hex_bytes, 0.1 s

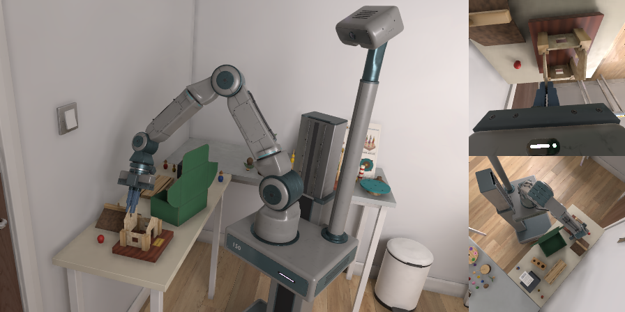R -288 629 1039, -11 87 -49, 98 0 -22, 3. Base. Camera 758, 3 37 93, 100 -9 0

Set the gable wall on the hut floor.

80C7FD818800800800FFF800800800
